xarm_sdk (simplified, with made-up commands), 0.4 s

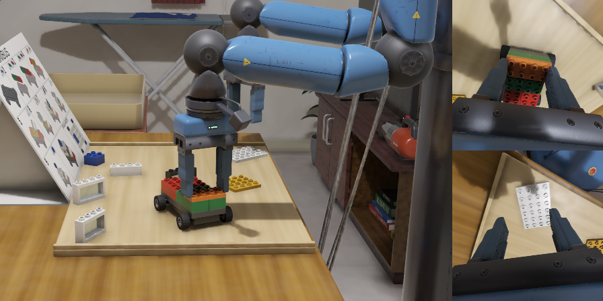R 272 -220 104, 0 0 -100, -60 80 0, 62. L 383 217 82, 0 0 -100, 92 40 0, 56. Base. Camera 450 1410 482, -8 -96 -27, -100 8 2
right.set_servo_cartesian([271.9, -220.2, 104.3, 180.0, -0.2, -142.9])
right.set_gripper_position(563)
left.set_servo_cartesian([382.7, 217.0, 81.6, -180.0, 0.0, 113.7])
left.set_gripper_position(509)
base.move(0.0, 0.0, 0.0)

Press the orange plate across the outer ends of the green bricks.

right.set_servo_cartesian([273.2, -219.4, 104.1, 179.9, -0.3, -142.9])
left.set_servo_cartesian([380.2, 218.3, 67.4, -178.9, -0.3, 113.7])
left.set_gripper_position(412)
base.move(-0.1, -0.1, 0.0)
